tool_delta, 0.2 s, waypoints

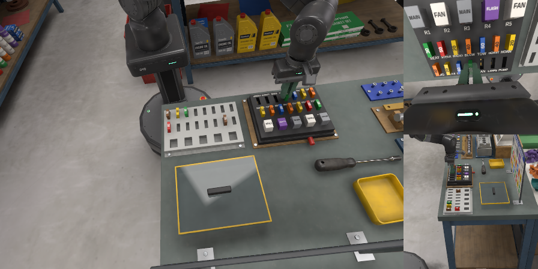R 218 530 453, 0 100 0, -100 0 -9, 8. Base. Camera 588, -8 86 51, 100 9 0

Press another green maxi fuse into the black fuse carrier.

R500501512500500500492 B501501500
